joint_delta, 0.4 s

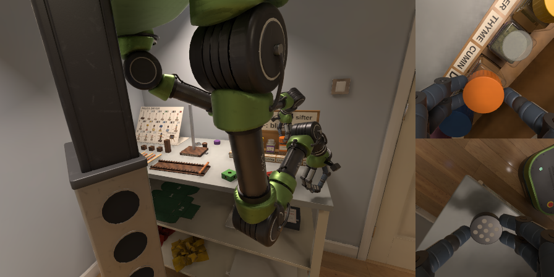R joints -9 6 114 -18 -84 -156, 540 -183 51, 0 0 -100, -95 32 0, 33, tips 0 -25 145, 12 26 147, -12 25 147. L joints -16 56 44 -39 -90 -106, 768 96 128, 0 0 -100, 48 88 -1, 40, tips 0 28 146, 12 -29 147, -12 -28 147. Torso joints 584. Base. Camera -159 -452 478, 57 76 -31, 79 -61 -6

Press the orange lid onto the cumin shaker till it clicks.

R500500500500500500485t500506498i500495499m500495499 L499499487500511510485t500495499i500504499m500504499 B500500500
